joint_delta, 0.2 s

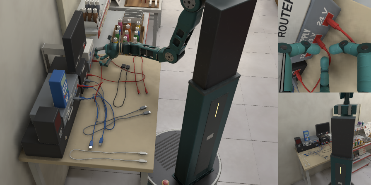R joints -19 7 73 102 -32 75, 532 271 33, 48 56 -68, -44 -52 -73, 21, tips 0 -19 136, 16 9 137, -17 10 137. Torso joints 739. Base. Camera -850 950 1220, 59 -42 -69, -57 -82 1

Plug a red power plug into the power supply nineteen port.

R515466589396483602496t500502499i496498498m503498498
